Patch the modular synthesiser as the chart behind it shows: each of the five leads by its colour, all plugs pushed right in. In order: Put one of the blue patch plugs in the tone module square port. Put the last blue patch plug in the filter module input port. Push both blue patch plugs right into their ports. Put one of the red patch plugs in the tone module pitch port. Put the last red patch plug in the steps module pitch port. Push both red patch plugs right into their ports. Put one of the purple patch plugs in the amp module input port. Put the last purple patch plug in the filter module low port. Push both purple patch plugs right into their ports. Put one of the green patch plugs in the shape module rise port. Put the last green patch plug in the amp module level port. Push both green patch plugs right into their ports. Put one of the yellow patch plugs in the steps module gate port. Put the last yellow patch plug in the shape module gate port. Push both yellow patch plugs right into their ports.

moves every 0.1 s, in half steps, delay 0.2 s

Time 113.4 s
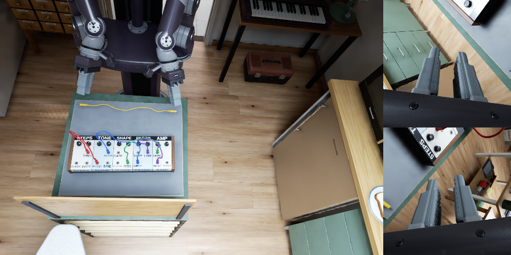C564 R429723384477570432477428434022e418641472 L514726380524575438468566567022e518640467

R477538532530502528500 L503580512538498483500
R480540529532502527500 L502580510535500485500
R481540526531502526500 L501572508529500487500
R484542523533504525500 L502554505522500490500
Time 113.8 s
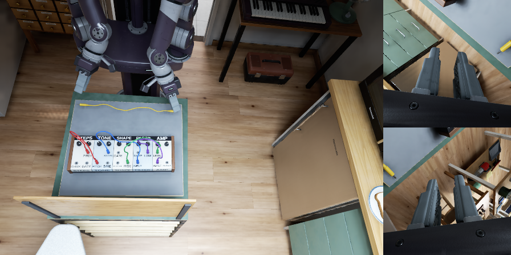C564 R423731391461575447490440421022e420641467 L515742382536584459476550583022e512642452

R483544521532504523500 L502534504514500496500
R485544520534502522500 L501516502506500499500
R486546522534502522500
R489552520533504520500
